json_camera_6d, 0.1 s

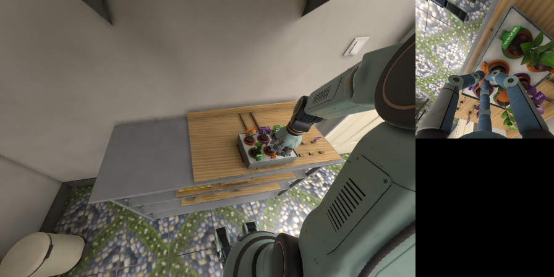R 323 59 640, -1 60 80, -15 -79 60, 0, tips 0 -9 146, 6 3 146, -6 4 146. Base. Camera 668, 0 -61 -79
{"arm": {"position": [0.323, 0.059, 0.640], "rotation": [-0.988, 0.116, -0.097, -0.151, -0.789, 0.596], "gripper": 0.000, "thumb": [0.000, -0.009, 0.146], "index": [0.006, 0.003, 0.146], "middle": [-0.006, 0.004, 0.146]}, "base": [0.000, 0.000, 0.000]}

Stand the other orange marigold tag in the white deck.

{"arm": {"position": [0.323, 0.063, 0.646], "rotation": [-0.988, 0.117, -0.097, -0.152, -0.789, 0.596], "gripper": 0.000, "thumb": [0.000, 0.003, 0.141], "index": [-0.004, -0.007, 0.138], "middle": [0.004, -0.005, 0.139]}, "base": [0.000, 0.000, 0.000]}
